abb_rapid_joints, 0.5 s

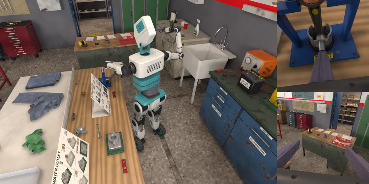R joints 9 67 66 118 -94 89 10, 390 -495 563, 98 8 -19, 7 -100 -6, 128. L joints 80 8 -113 75 -125 99 140, 543 183 46, 30 64 -70, 91 -42 0, 0. Torso joints 397. Base. Camera -1095 954 1235, 63 -46 -62, -61 -79 -2
T_ROB_R: MoveAbsJ [9.3,66.8,66.4,118.4,-94.4,88.9,9.7], vmax, fine, tool0;
T_ROB_R: g_MoveTo 128.0;
T_ROB_L: MoveAbsJ [79.7,7.6,-112.5,74.6,-124.7,98.6,139.7], vmax, fine, tool0;
T_ROB_L: g_MoveTo 0.0;
Set_torso [397.4];
Set_base [0.0,0.0,0.0];

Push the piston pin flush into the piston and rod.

T_ROB_L: MoveAbsJ [80.3,10.4,-112.9,74.9,-125.5,96.8,138.0], vmax, fine, tool0;
T_ROB_L: g_MoveTo 0.4;
Set_base [-0.2,-0.1,0.0];
